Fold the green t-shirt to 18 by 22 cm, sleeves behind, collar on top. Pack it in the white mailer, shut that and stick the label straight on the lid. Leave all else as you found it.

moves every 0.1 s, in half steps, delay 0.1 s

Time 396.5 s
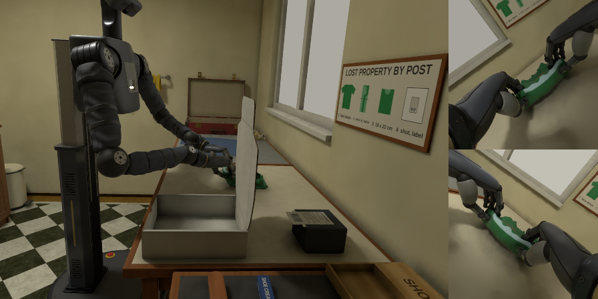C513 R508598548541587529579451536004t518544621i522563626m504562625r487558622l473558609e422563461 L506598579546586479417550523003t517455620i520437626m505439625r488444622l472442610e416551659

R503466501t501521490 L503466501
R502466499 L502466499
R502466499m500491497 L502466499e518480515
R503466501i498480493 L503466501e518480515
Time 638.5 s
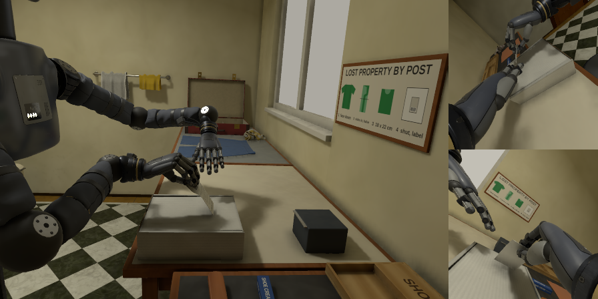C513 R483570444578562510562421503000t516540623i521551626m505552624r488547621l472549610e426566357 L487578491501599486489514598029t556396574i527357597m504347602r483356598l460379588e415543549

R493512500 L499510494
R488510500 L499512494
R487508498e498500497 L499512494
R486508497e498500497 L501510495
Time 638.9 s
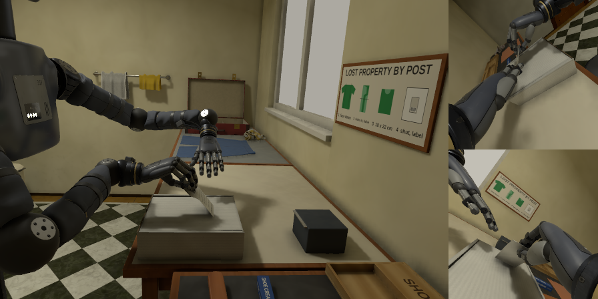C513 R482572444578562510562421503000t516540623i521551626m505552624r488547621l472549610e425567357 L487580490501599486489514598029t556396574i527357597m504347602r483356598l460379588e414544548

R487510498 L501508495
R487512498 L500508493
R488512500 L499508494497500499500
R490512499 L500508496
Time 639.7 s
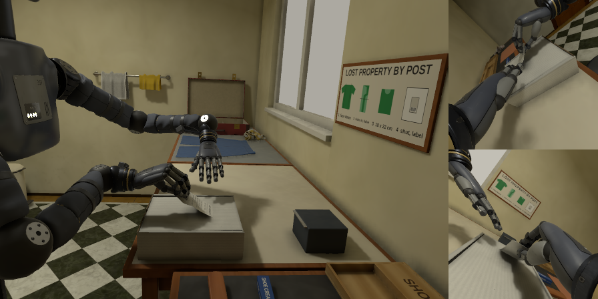C513 R477577443577563510563422503000t516540623i521551626m505552624r488547621l472549610e422569356 L487585487501599485489515598029t556396574i527357597m504347602r483356598l460379588e415546547

R493516500 L499512494499500498500
R493514500499500503500 L500512493
R495514499499500503500 L500510493
R496514500499500503500 L499512491498500501500
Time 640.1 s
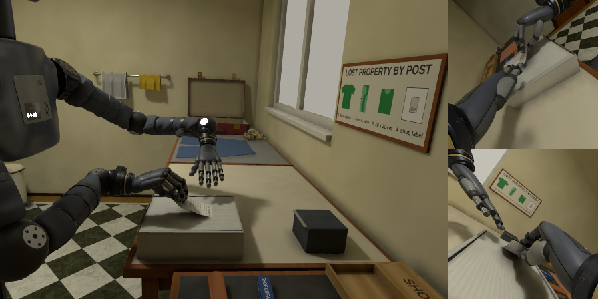C513 R475580443576564510564423503000t516540623i521551626m505552624r488547621l472549610e421570356 L487587486502599484489516598029t556396574i527357597m504347602r483356598l460379588e414547546

R497516499500500504500 L499512491
R497516499500500504500e502498499 L500512493
R500514500499500503500 L500510493499500498500
R500512500499500503500 L500510493
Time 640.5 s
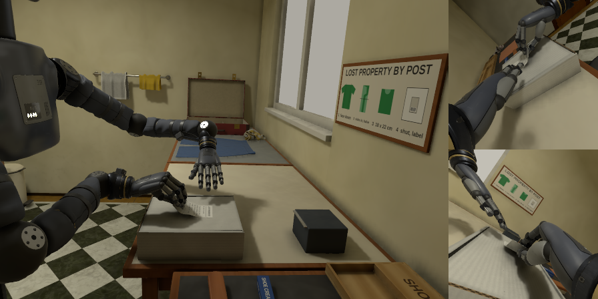C513 R475584443575566510566425503000t516540623i521551626m505552624r488547621l472549610e420571356 L487590484502599483489517598029t556396574i527357597m504347602r483356598l460379588e414549545

R500510500500500504500t500508498m500496499 L500508496
R500506500499500503500 L501506497
R500506500
hold
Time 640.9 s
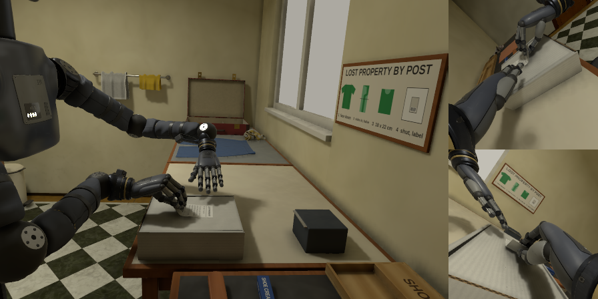C513 R474585443573567510567426503000t516541624i521552626m504552625r488548621l472549610e420571356 L487591483502598483489517598029t556396574i527357597m504347602r483356598l460379588e414550544

L500500500
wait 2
L501500497
R502504499499498503500 L500500493
L500502488
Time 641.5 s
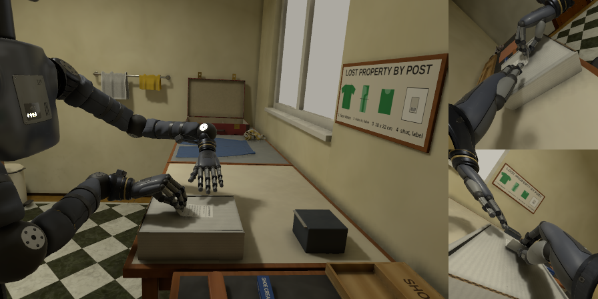C513 R474586443573567510567426503000t516541624i521552626m504552625r488548621l472549610e420571356 L487591483502599483489517598029t556396574i527357597m504347602r483356598l460379588e414550544

R501506497500496500500 L501502486
R501506497 L501502483498500501500
R502506496500496500500 L502502480
L502504480
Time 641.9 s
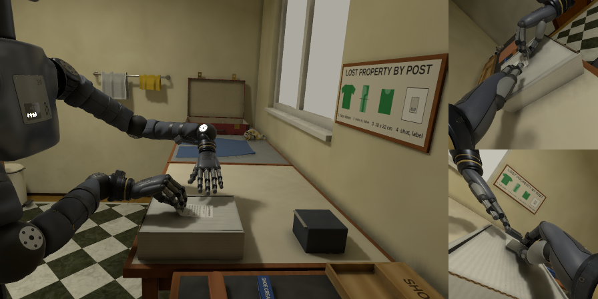C513 R474586443573567512567426505000t516541624i521552626m504552625r488548621l472549610e420570355 L487592480502598483489518598029t556396574i527357597m504347602r483356598l460379588e415550543

L502504480e509498495
L501504478
L502504480
L500508481
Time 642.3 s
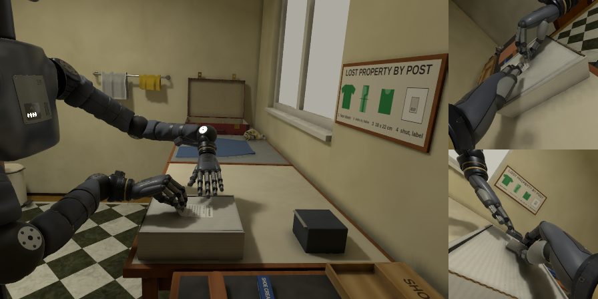C513 R475586443573567513567426505000t516542624i521552626m504552625r488548621l472549610e420570354 L487592476502598482489518598029t556396574i527357597m504347602r483356598l460379588e416551541

L500508481
L499508482
Rt499506498m500495497r500498499 L501508486
L500506488
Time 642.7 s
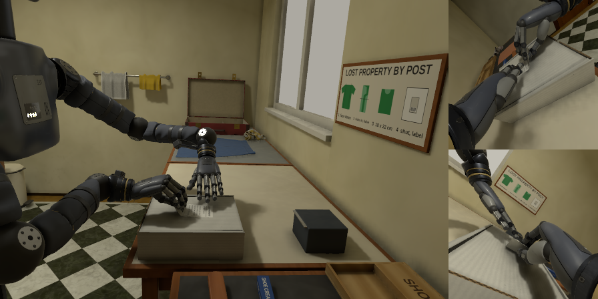C513 R475586443573567513567426505000t516542624i521552626m504552625r488548621l472549610e420570354 L487594472502598482489518598029t556396574i527357597m504347602r483356598l460379588e417552539

L500504493
hold
hold
hold
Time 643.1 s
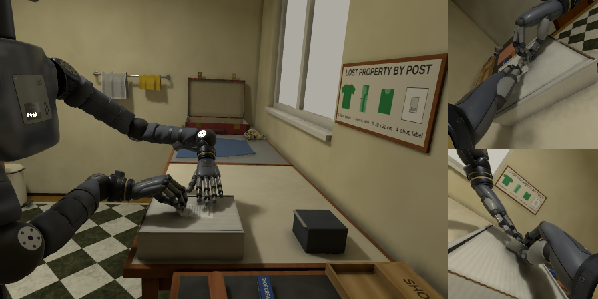C513 R475586443573567513567426505000t516541624i521552626m504552625r487547621l472549610e420570354 L487595470502598482489518598029t556396574i527357597m504347602r483356598l460379588e418553539

L502502499502502499500
L502502499501504497500
L501502497501504495500
L502504499502504492500
L502504499502506492500
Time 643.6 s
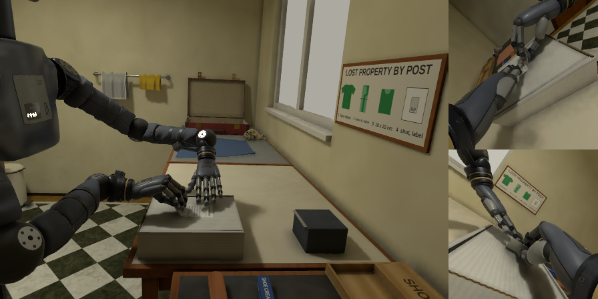C513 R475586443573567513567426505000t516541624i521552626m504552625r487547621l472549610e420570354 L488595470505598483492517598029t556396574i527357597m504347602r483356598l460379588e417553538

L503504498501506490500
L502504496503508489500
L503504498503508489500
L503504498502506492500
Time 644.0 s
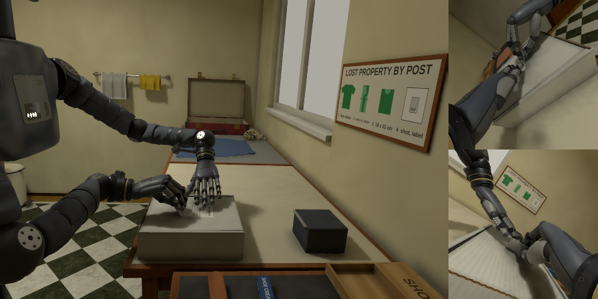C513 R475586443573567513567426505000t516541624i521552626m504552625r487547621l472549610e420570354 L488596470510598484498516599029t556396574i527357597m504347602r483356598l460379588e417553538

L502506499502504492500
L502504499501504495500
L502502499501502497500
L502500499501502497500
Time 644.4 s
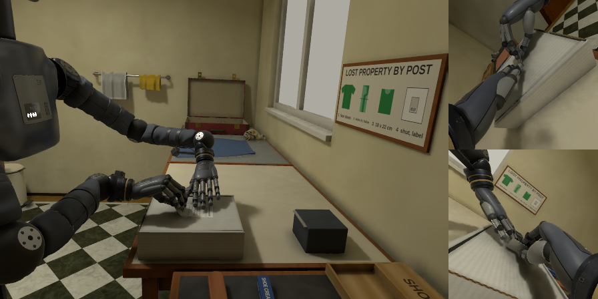C513 R475586443573567513567426505000t516541624i521552626m504552625r487547621l472549610e420570354 L489597469516598485503515599029t556396574i527357597m504347602r483356598l460379588e417553538

Rt498506498r501497499
hold
hold
L499504498
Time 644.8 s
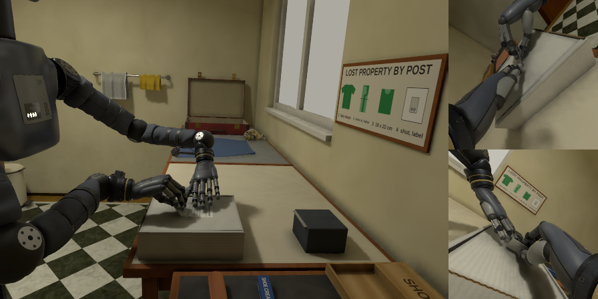C513 R475586443573567513567426505000t515541624i521552626m504552624r488547621l472549610e420570354 L489597469517597485504515599029t556396574i527357597m504347602r483356598l460379588e417553538

L499508498
L502510499
L502510499i500501501
R501502497500498500500 L500508500
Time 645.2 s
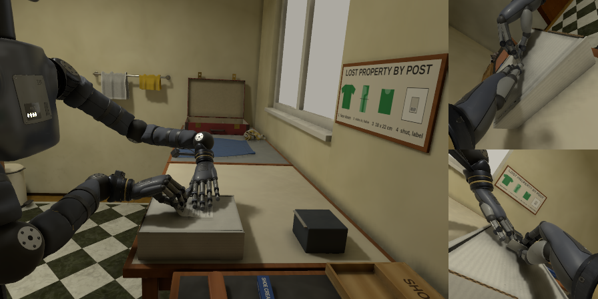C513 R475586443573567513567426506000t515540624i521552626m504552624r488546621l472549610e420570354 L489599469517597485504515599030t556396574i527356596m504346602r483356598l460379588e417554538

Li500501502
L500506500i500500501m501501501
L500508500i500501502
L500508500
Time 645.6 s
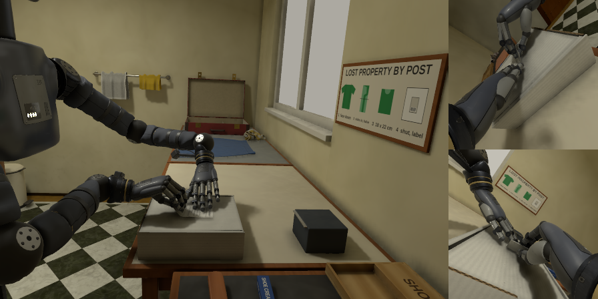C513 R475586443573567513567426506000t515540624i521551626m504551624r488546621l472549610e420570354 L489599469517597484503516599031t556396574i527355595m504345600r483356598l460379588e416554538

L500508500i500503503m501502503
Lm501503503
Rt499508497m500497499 L500508500m501503504
L500510500i501504504m501503503
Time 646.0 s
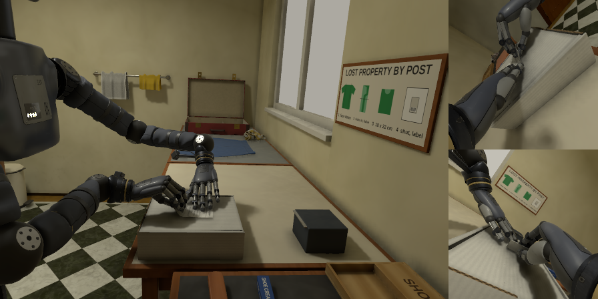C513 R475586443573567513567426506000t515540624i521551626m504551624r488546621l472549610e420570354 L489600469517597483503516599031t556396574i526355595m504345600r483356598l460379588e416555538

Li501504505m501504504
Lm501504504
L500510500m501504505
Li501505506
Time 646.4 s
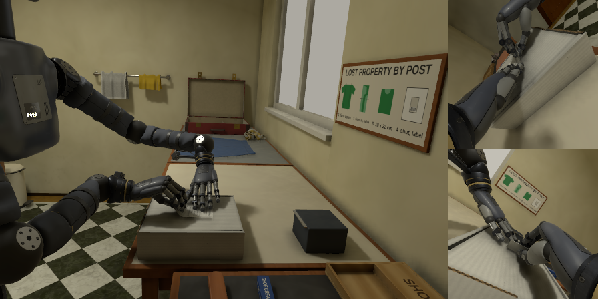C513 R475586443573567513567426506000t515540624i521551626m504551624r488546621l472549610e420570354 L489600469517597483503517598031t556396574i527355595m504345600r483356598l460379588e416555538

Lm501505506
L500512500
Li501505506
Li501506506m501506506
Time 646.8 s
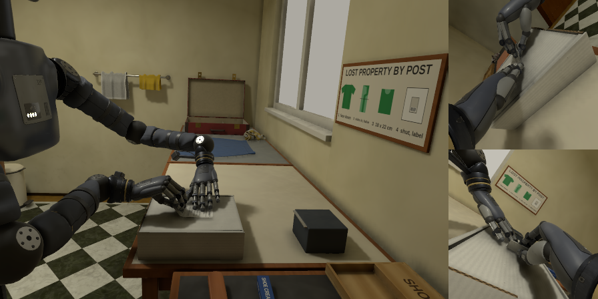C513 R475586443573567513567426506000t515540624i521551625m504551624r488546621l472549610e420570354 L489600469517597482503518598031t556396574i527355595m504345600r483356598l460379588e416555538

hold
Li501506507m501506507
L499512503i501506507
hold
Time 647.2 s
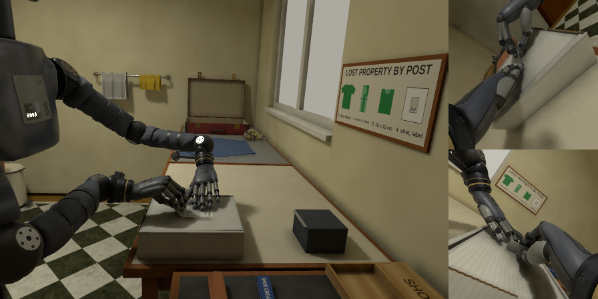C513 R475586443573567513567426506000t515540624i521551625m504551624r488546621l472549610e420570354 L489600469517597482504518598031t556396574i527355595m504346601r483356598l460379587e416555537

Lm501506507
Li501507507
R501500497 Lm501506506
R502500496 Lm501506506
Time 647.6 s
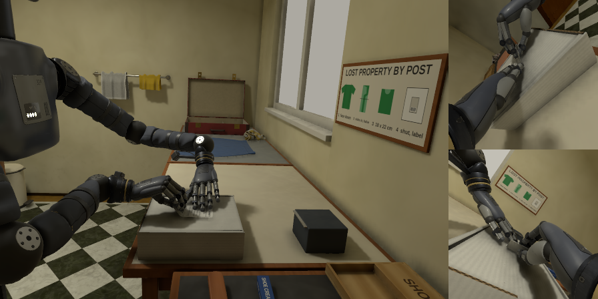C513 R475586443573567513567426506000t515540624i521551625m504551624r488546621l472549610e420570354 L489600469517597481503518598030t556396574i527356596m504346602r483356598l460379587e416555538

Li501507507
R501502495500498500500
Li501507508l500500499
R501502495
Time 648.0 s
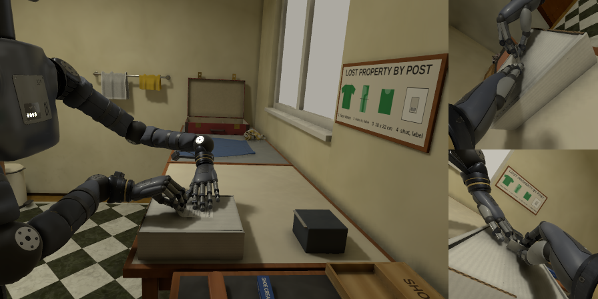C513 R475586443573567514567426507000t515540624i521551626m504551624r488546621l472549610e420569353 L489600469517597481503518598030t556396574i527356596m504346602r483356598l460379587e416555537

Ll500500499
Li500508508l500500499
Ll499497496
Lm501506507
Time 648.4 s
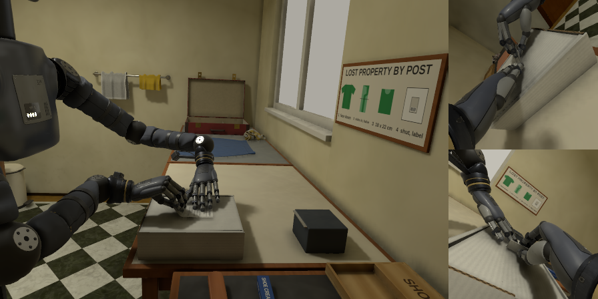C513 R475586442573567514567426507000t515540624i521551625m504551624r488546621l472549610e420569352 L489600469517597481503518598030t556396574i527356596m504346602r483356598l461381590e416555537

Li501508508
R502500499
Li501508509m502506506
Lm502505505
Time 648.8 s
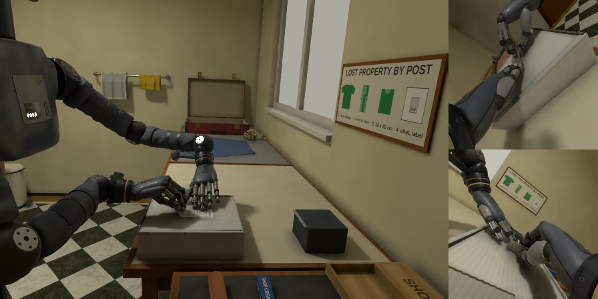C513 R475586442573567514567426507000t515540624i521551625m504551624r488546621l472549610e420569352 L489600469517597481503518598030t556396574i527356596m504347602r483356598l460380589e416555537

hold
Li500508508m501506505
Li500507507
hold
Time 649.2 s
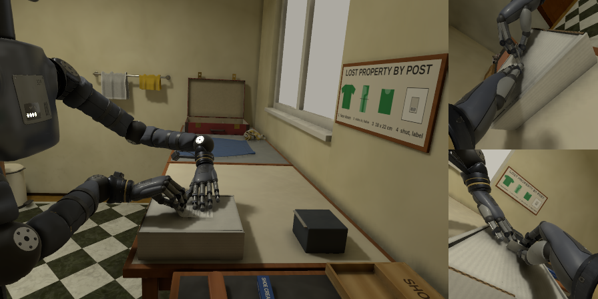C513 R475586442573567514567426507000t515540624i521551625m504551624r488546621l472549610e420569352 L489600469517597481503518598030t556396574i527356597m505347602r483356598l460380589e416555537

Li500508508m501505506
Rt499506498i499496499m501498499 Lm501504505
R501502497t500502500i500499500m500499500r500499500 Lm501505506
R501502495t500499500i500501500m500501500r500501500l500501500 Li500509509m501506507
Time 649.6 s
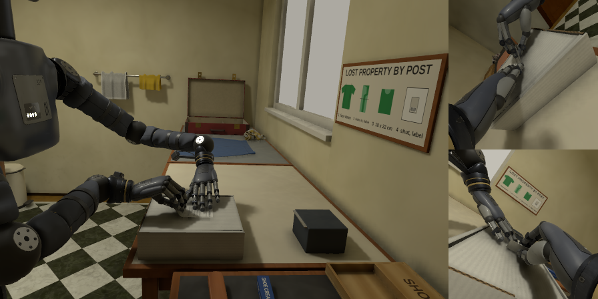C513 R475586442573567514567426507000t515540624i521551626m504551624r488546621l472549610e420569352 L489600469517597481503518598030t556396574i527356596m504347602r483356598l460380589e416555537

Rt500498500i500502500m499502500r500502500l500503500
Rt499497500i500504500m500504500r500504500l500504500
Rt498495500i500506500m500506500r500503499l500505500 Lm501506506
Rt498492499i500509499m500508500r500513501l500512500
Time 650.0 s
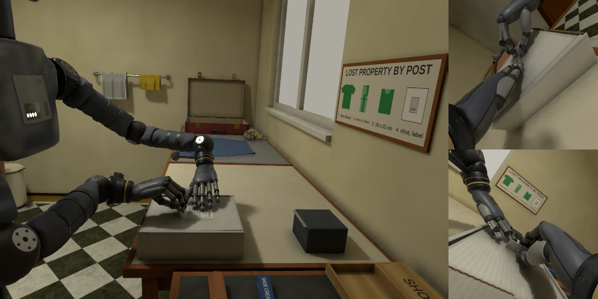C513 R475586442573567514567426507001t517537624i521553626m504554625r488549621l472552610e420569352 L489600469517597481504518598029t556396574i527357597m504347602r483356598l460380589e416555537

Rt498492499r500511500l500508500
Rt498494500i500504500m500504501r500509501l500508500
Rt497495500 Lm501505506
Rt497495500 Li500508508
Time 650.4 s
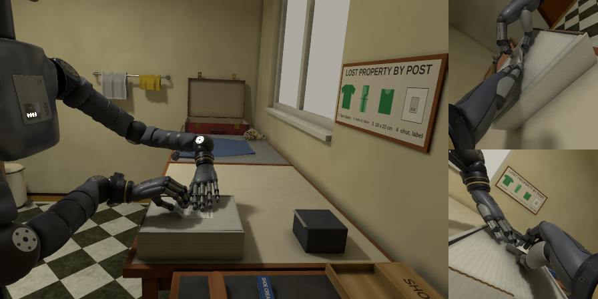C513 R475586442573567514567426507016t516531623i521562625m504561625r488561621l472562610e420569352 L489600468517597481504518598029t556396574i527357597m504347602r483356598l460380589e416555537

Rt497495501
Rt497495501 Lm501505505
Rt497496501 Li500507508m501504504
R500502500t497496501
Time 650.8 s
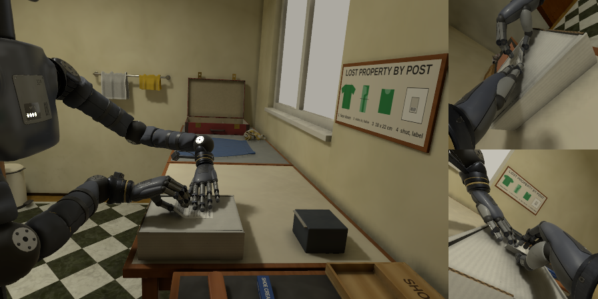C513 R475586442573567514567426507017t516530624i521562625m504562625r487562622l472565610e420569352 L489600469517597481504518598029t556396574i527357597m504347602r483356598l460380588e416555537

Lm501505505
Rt497496501
Li500508508
R502500499
hold
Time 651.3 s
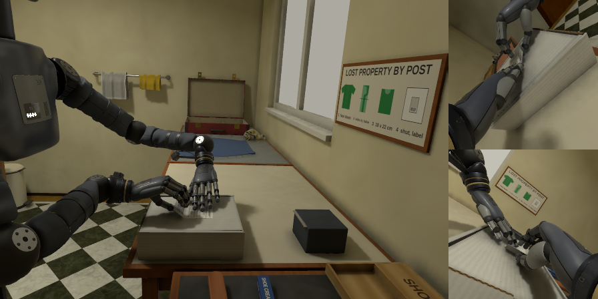C513 R475586442573567514567426507017t515530624i521562625m504562625r487562622l472565610e420569352 L489600469517597481504518598030t556396574i527357597m504347602r483356598l460380588e416555538

R502500499 Li501507506
R502500499 Li501507507
Rt498497501
R503500501
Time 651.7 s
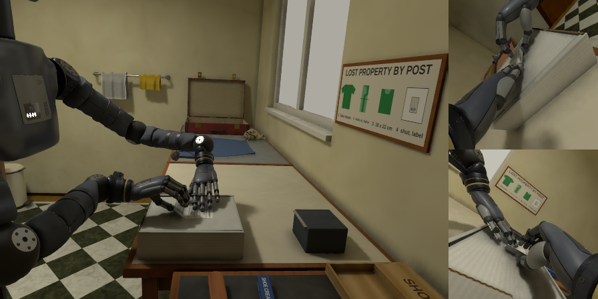C513 R475586442573567514567426507018t514529624i521562625m504562625r487562622l472565610e420569352 L489600469517597482503518598030t556396574i527357597m504347602r483356598l460380588e416555537

Rt499498501
hold
Rt500499500
hold
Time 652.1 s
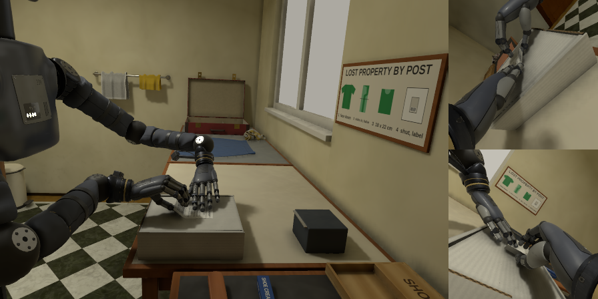C513 R475585442573567514567426507018t514529625i521562625m504562625r487562622l472565610e420569352 L489600469517597482503518598030t556396574i527357597m504347602r483356598l460380588e416555537

hold
Rt501499500
Rt501500500 Lm502505506
hold
Rt501500500
Li500507507
Rt501500500 Lm501504505
Rt501501500
Rt500501500 Lm501505506
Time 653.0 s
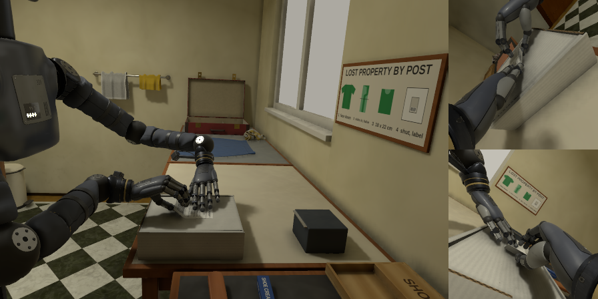C513 R475586442573567514567426507018t515529625i521562625m504562625r487562622l472565610e420569352 L489600469517597482503518598030t556396574i527357597m505346602r483356598l460379588e416555538

Rt500502500 Lm501508508l500498497
Rt500502500 Lm501505505
Lm501508507
Lm501505504
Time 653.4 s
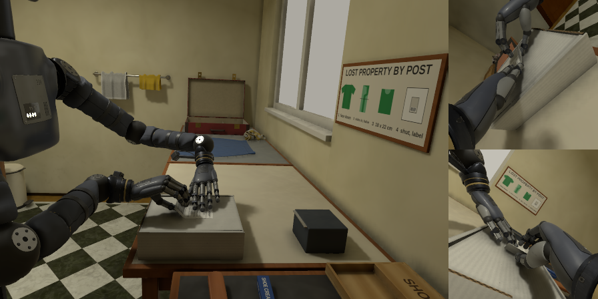C513 R475586442573567514567426507016t515531625i521562625m504562625r487562622l472565610e420569352 L489600469517597481503518598029t556396574i527357597m505347602r483356598l461380588e416555538

Lm501504504
R500502500 Lm501505505
R497502499
R495500499
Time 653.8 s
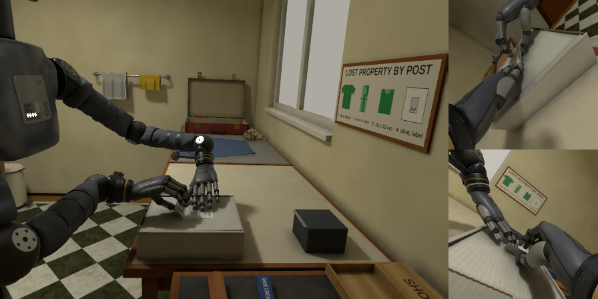C513 R475586442573567514567426507016t515531625i521562625m504562625r487562622l472565610e420569352 L489600469517597482503518598030t556396574i527357597m504347601r483356598l461380588e416555537

R493500500 Lm501506506
R491500501
R490500499 Lm501506507
R490500499
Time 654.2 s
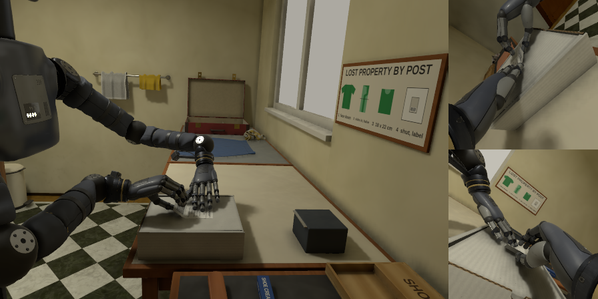C513 R473585442573567514567426507016t515531625i521562625m504562625r487562622l472565610e419570352 L489600469517597482504518598029t556396574i527357597m504347602r483356598l461380588e416555537

R490500499
R491500501 Lm501505506
R493500500499500503500
R493500500
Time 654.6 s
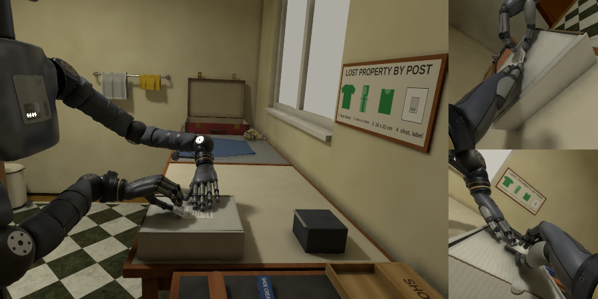C513 R470585442572568514568427507016t515531625i521562625m504562625r487562622l472565610e418570352 L489600469517597482504518598030t556396574i527357597m504346602r483356598l461380588e416555537

R491500501498502504500 Li500506507m501505505
R490500499498502504500
R491498501498502504500
R493500500
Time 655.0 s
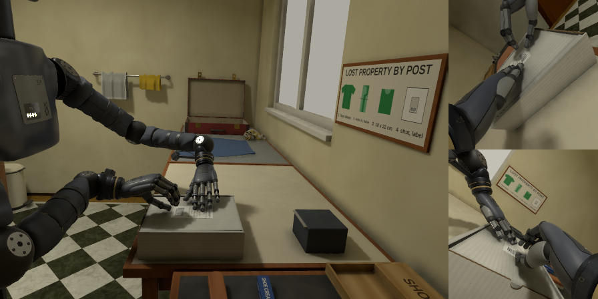C513 R468585441571570512569428507016t515531625i521562625m504562625r487562622l472565610e417571352 L489600469517597482504518598030t556396574i527356597m504346602r483356598l461380588e416555538

R496500500499500503500
R497500499499500503500
Li501506506
hold
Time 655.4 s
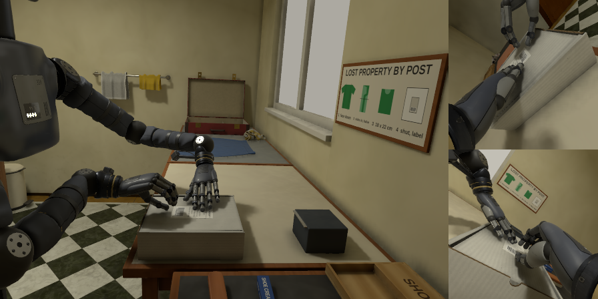C513 R466585441570571512570429508016t515531625i521562625m504562625r487562622l472565610e417571352 L489600469517597482504518598030t556396574i527356597m504346602r483356598l461380588e416555538

R501500502
Li500506507
Rr500501500 Lm501506506
R499498498498502501500t500499500i500501500m500501500r500502500l500501500
R496490493t499500500r500501500e506494499 L499508503i501505506
R494482487498500501500t500496500i500504500m500504500r500504500l500504500 L500506504
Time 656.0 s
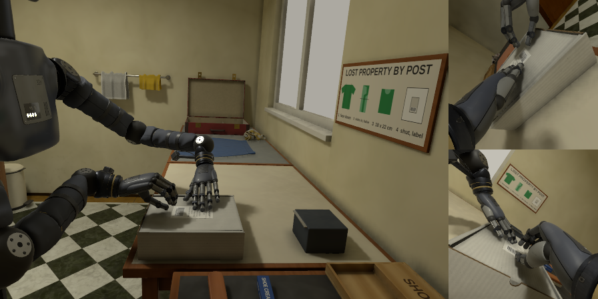C513 R466584441569571511571430507017t515531625i521562625m504563626r487564622l472565610e417571353 L489600469517597482504518598030t556396574i527356597m504347602r483356598l461380588e416555538

R492474479497502502500t500499500i500501500m500501500r500501500l500501500 L500502504i501506506m501506506
R492474472t500492500i500507500m500507500r500507500l500507500 L500500504
R497476464498502501500t500497500i500504500m500503500r500503500l500503500 L500498504m501505506
R505480457498502501500t500493500i500507500m500507500r500507500l500507499 L500498504i500505504m501505506
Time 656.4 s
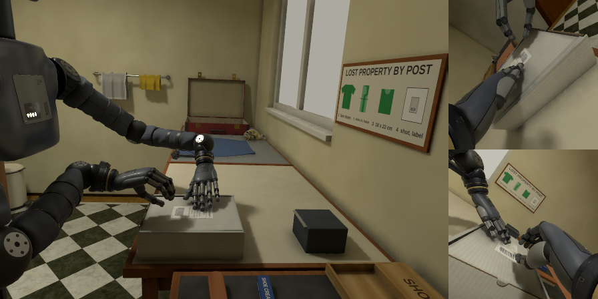C513 R464580437569572509572431508023t515528625i521566625m504566626r487567622l472568610e417570350 L489599469517597483504517598028t556396574i527358599m505349604r483356598l461379588e416555538

R509484453498502501500l500504500e500478458 L502498503m501503504
R508486448498502501500t500493500i500507500m500507500r500507500l500507500e500472453 L501498502i500503502
R509486445498502501500t500495500i500506500m500506500r500505500l500506500 L499498503i500501500m500503503
R510490447499502503500t500494500i500506500m500506500r500506500l501506500 L499498503i500499500
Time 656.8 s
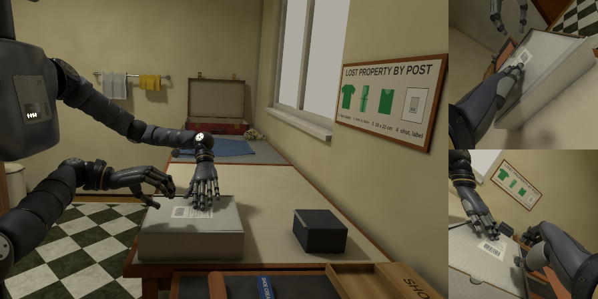C513 R466576426568573507572431508037t515521625i521573625m504573626r487574622l472576610e417565340 L489598469517597484504516599026t556396574i527361601m505350606r483356598l461379588e416554538

R510494447t500494500i500506500m500507500r500506500l501506500 L501498502i500499499m499502502
R510498447500502500500t500493500i500505500r500506500l500506500 L500496500i500497498m499501501
R510500447t500493500i500505500m500506500r500506500l500506500 L500496500i500497497m499500500
R510500447498502501500t500494500i500505500m500505500r500505500l500505500e484462454 L500496500i500497497
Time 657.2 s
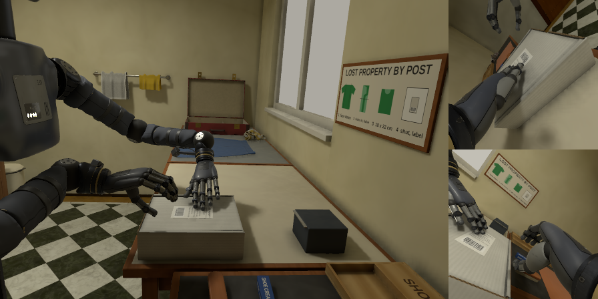C513 R468574415568573506573432507053t515513625i521581625m504582626r487582622l472584609e413559329 L489597469517597485504515599026t556396574i527360600m505351607r483356598l461379588e416554539

R510498447t500492500i500506500m500507500r500505500l501505499e485460455 Lm500496495
R510500447501502502500t500493500i500507500m500506500r500506499l500505498e480460456 L499496498
R510500447t500491500i500509500m501506500r500506500l500506498e477460458 L497496499
R510498447t500493500i500508500m501507500r500508500l499506497e473458460
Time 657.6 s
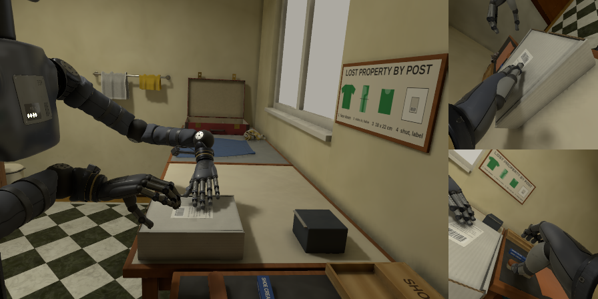C513 R470574402567574505574433506071t515503625i521590626m504590626r487590622l473591609e408548316 L489596469517597485503515599029t556396574i527357597m504348603r483356598l461379588e417553539

R511500449t500491500i500509500m500505500l499507497e473458463 L497498499m500499499
R509502453498502501500t501493500i500507500m500509500r500509500l500507497e478460467 L497498499
R509500457t501495499m500505500r500506500l500505498
R507500465t500494498i500505498m500509499r500508500l500507496 L498500501
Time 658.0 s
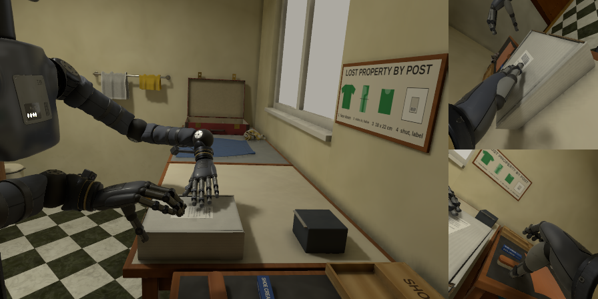C513 R472574392567574504574433506091t515493625i521601626m504597626r487598622l472596606e403541310 L488596469517597485504515599030t556396574i527357597m504347602r483356598l461379588e416553539

R506500475i500504499r500506500l499506497
R503500486t500497499m500505500
R501500495
hold
